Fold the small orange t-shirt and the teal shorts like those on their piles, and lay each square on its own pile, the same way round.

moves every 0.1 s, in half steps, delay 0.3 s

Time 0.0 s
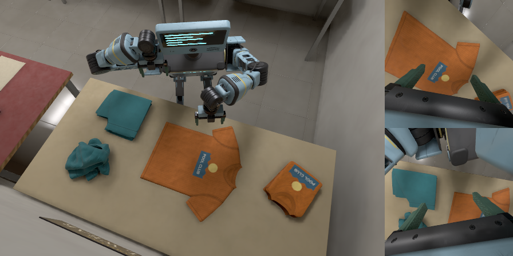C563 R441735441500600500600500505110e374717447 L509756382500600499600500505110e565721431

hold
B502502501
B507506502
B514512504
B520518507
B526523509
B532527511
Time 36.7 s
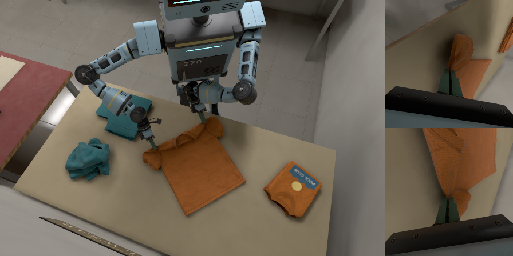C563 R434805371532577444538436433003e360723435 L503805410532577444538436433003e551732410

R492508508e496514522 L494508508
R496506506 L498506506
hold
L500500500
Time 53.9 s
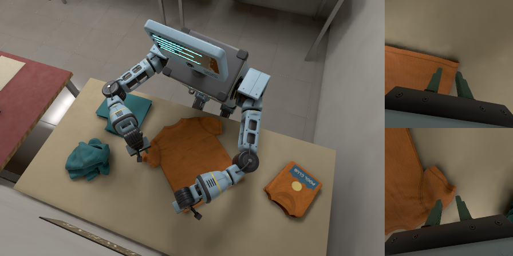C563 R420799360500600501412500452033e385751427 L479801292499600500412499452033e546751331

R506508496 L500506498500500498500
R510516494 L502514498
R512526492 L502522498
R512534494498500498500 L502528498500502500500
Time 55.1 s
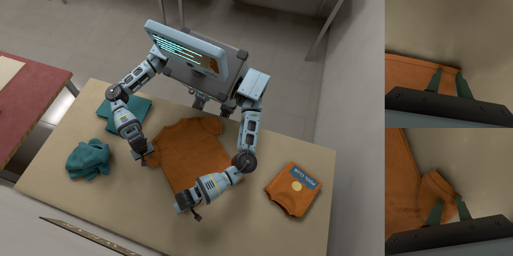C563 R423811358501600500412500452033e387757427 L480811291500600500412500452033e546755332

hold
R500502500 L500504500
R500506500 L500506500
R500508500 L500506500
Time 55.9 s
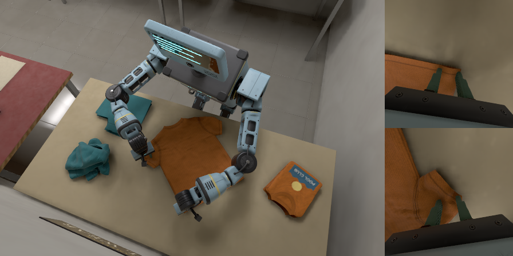C563 R423812358501600500412500452033e387758427 L480812291500600500412500453033e546756332

hold
hold
R500506500502500500490 L500508500502500498490
R500508500502500500490 L500508500502500500490
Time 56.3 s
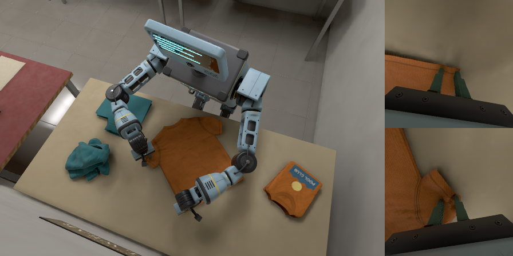C563 R423812358501600499412500452026e388758427 L480812291500600500412500453026e546756332

R498508500 L500508500500500500500
hold
R498508500500500500493 L500508500500500500493
hold
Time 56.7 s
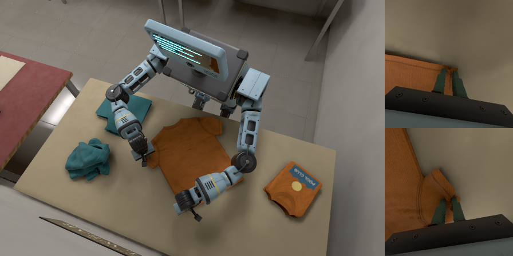C563 R423812358501600500412501452016e388758427 L480812291500600500412500453016e545756332

R498506500500502500493
hold
R498508500502500502500 L500506498502500498495
L500508498502500498495
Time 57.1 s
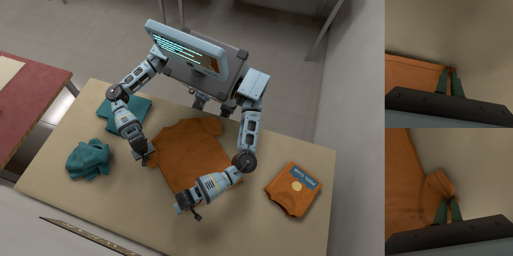C563 R423812358501600499412500452010e388758427 L480812291500600500412500453009e546756332

L500508500500500500500
R498508500500500500500
hold
L500508500500500500490
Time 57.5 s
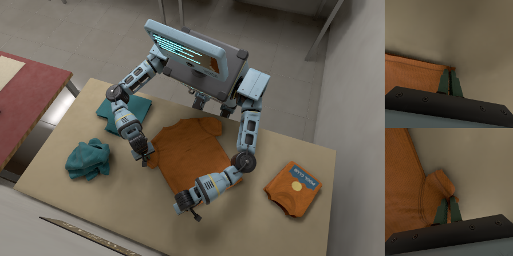C563 R423812358500600500412500452009e388758426 L480812291501600500412501453004e545756332

hold
hold
hold
hold
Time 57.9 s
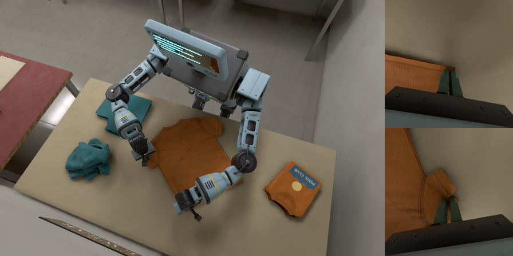C563 R423812358501600500412500452009e388758427 L480812291500600499412500453004e546756332

hold
hold
hold
hold
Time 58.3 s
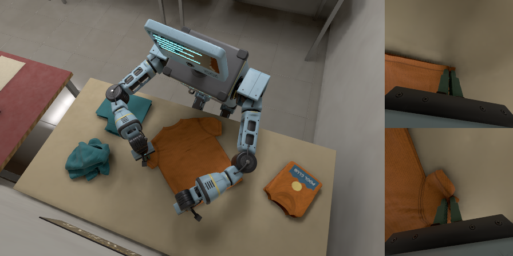C563 R423812358501600500412500452009e388758427 L480812291500600499412500453004e546756332

hold
hold
hold
hold
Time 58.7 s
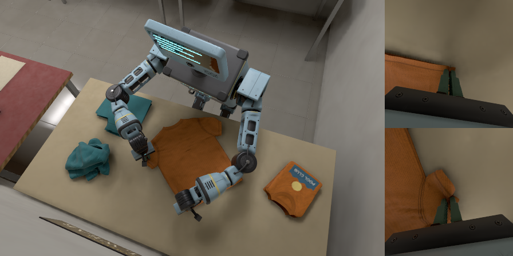C563 R423812358501600500412500452009e388758427 L480812291500600499412500453004e546756332

hold
hold
hold
hold
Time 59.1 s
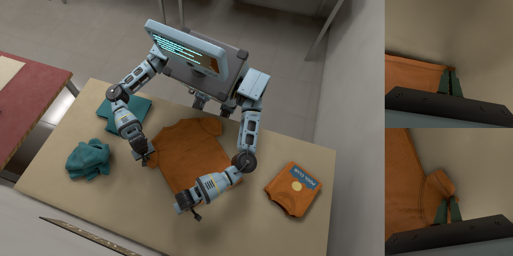C563 R423812358501600500412500452009e388758427 L480812291500600499412500453004e546756332

hold
L500506500
hold
L500508500
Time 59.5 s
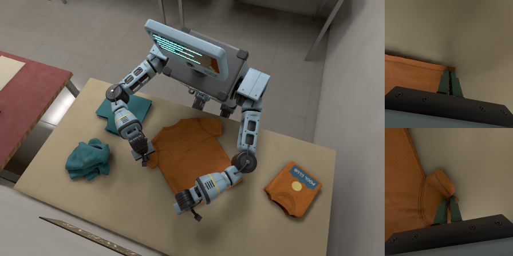C563 R423812358501600500412500452009e388758427 L480812291500600499412500453004e546756332

hold
hold
hold
hold
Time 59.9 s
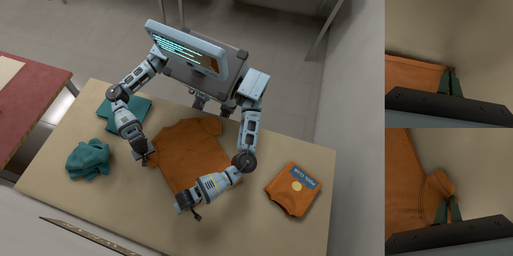C563 R423812358501600500412500452009e388758427 L480812291500600499412500453004e546756332

hold
hold
hold
hold
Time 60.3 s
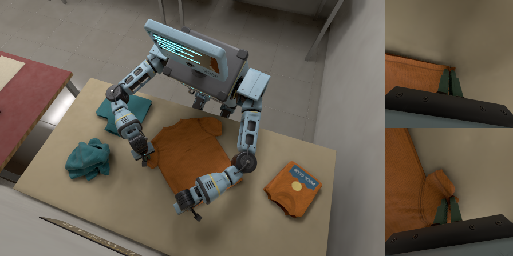C563 R423812358501600500412500452009e388758427 L480812291500600499412500453004e546756332

hold
hold
hold
hold
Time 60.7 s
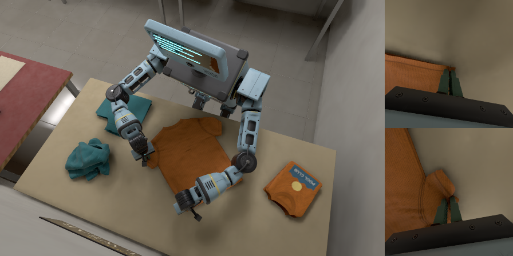C563 R423812358501600500412500452009e388758427 L480812291500600499412500453004e546756332

hold
hold
hold
hold
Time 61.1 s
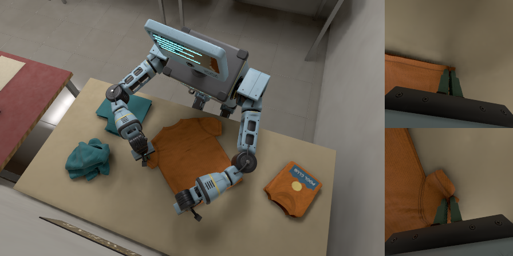C563 R423812358501600500412500452009e388758427 L480812291500600499412500453004e546756332

hold
hold
hold
hold
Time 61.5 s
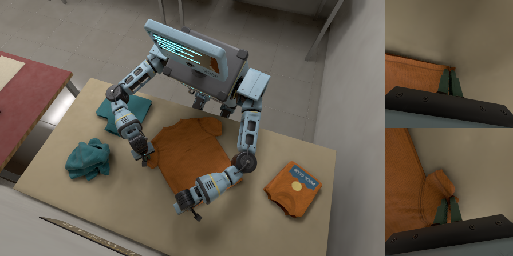C563 R423812358501600500412500452009e388758427 L480812291500600499412500453004e546756332

hold
hold
hold
hold
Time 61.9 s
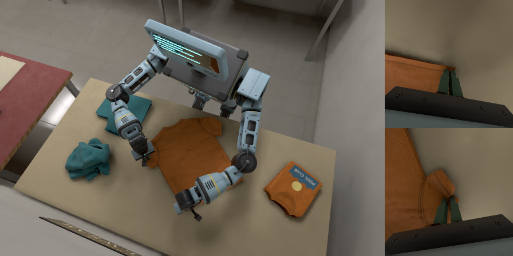C563 R423812358501600500412500452009e388758427 L480812291500600499412500453004e546756332

hold
hold
hold
hold
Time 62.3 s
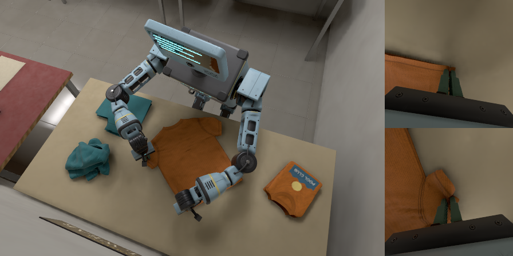C563 R423812358501600500412500452009e388758427 L480812291500600499412500453004e546756332

hold
hold
R498496500500500502500 L500504500500498502500
R498482500500500506500 L502498500500498504500
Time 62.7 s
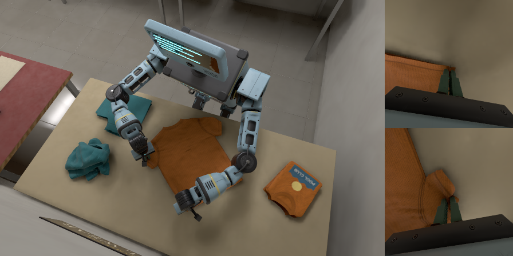C563 R423812358501600500412500452009e388758427 L480812291500600499412500453004e546756332

R502464502498500508495 L502492500498500506500
R508452506496500508500 L504486500496500508500
R512450508496500508500 L506482502494498510500
R516452510496500508500 L508482504496500510500
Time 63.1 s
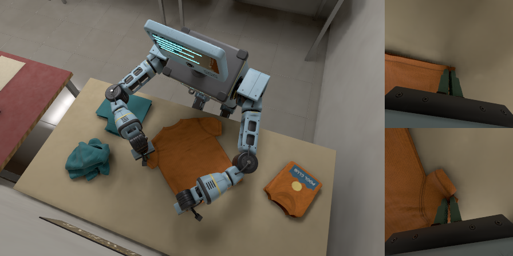C563 R423810358498600499412498452008e388757426 L480812291498600499412498452004e547756332

R524454512496500508500 L510484504496500508500
R526456516496500508500 L510486506496500508500
R528460518496500506500 L510486506496500508500
R532464517496500506500e504466490 L510486506496500508500
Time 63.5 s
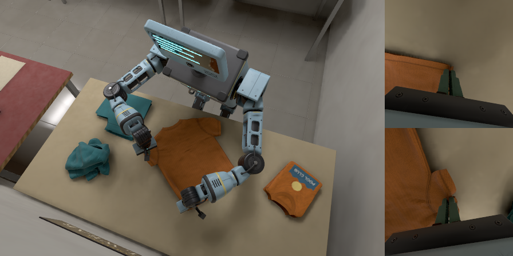C563 R426799360492600496413491452004e387752425 L481808292491599496413490452004e554756331

R536468519498500508500e506454486 L512486506494500508500
R538470519496500508500e506450488 L514488508494500508500
R538476521496500506500e510454488 L514490508496500508500
R540480523496500506500e514464486 L514490508496500510500
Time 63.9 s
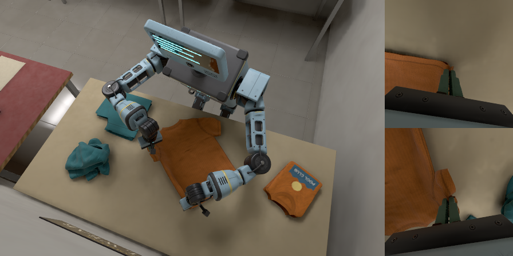C563 R433790364486599493413484452004e388746423 L484805293485599492414483453004e561756331

R544486523498500506500e522466480 L516494508496500508500
R544488523498500508500e522462480 L516494508496500508500
R544488525496500508500e524466480 L516494508496500508500
R544492525496500506500e526470480 L518498510496500508500
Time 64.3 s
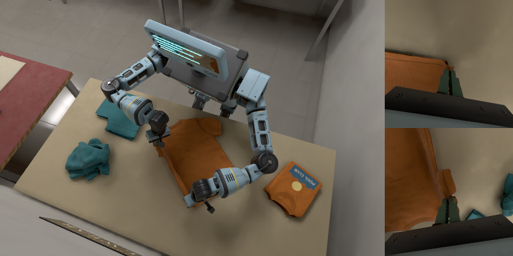C563 R442785369481598490414479453004e390736420 L487803295478597489415476453004e569757331

R544496523496500506500e532464477 L516496510494500510500
R546504525496500508500e534472475 L516500510494500510500
R544508525496500508500 L516502508496500508500
R544514523496500506500 L514502508496500508500
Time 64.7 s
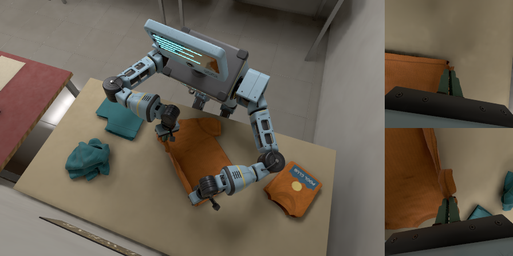C563 R452783374476596487416473454004e395729416 L491801297472595486417469454004e576757332

R542520523496500506500e542488473 L514504508494500508500
R540522521496500508500e552474473 L514504508494500510500
R538526521496500508500e552484473 L514506506494500510500
R536532519496500508500 L514510506494500510500
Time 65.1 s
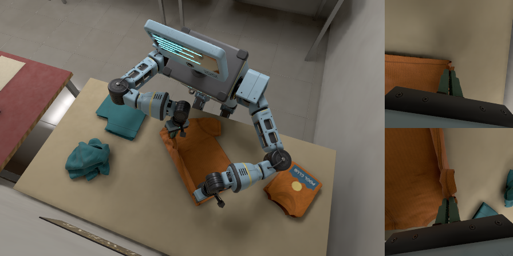C563 R460784379471594485417467455004e403725410 L494801299467593483419463455004e584758335

R530536515496500508500 L510508506494500510500
R526542516496500508500 L510514506496500508500
R522544512494500508500 L508512502496500510500
R518546510494500508500 L506514504494500510500
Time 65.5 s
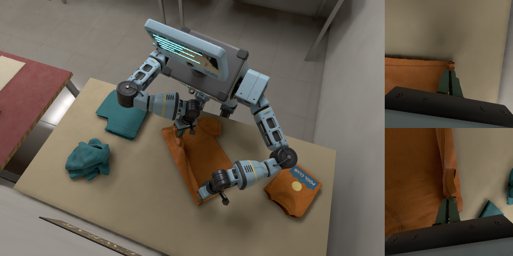C563 R470791384464592481420460456004e414722404 L497803300459589478422454457004e591758338

R512546506496500506500 L504514502494500508500
R508540504496500506500 L502512502496500508500
R504530502 L500510502496500506500
R502520502498500504500 L502508500496500504500
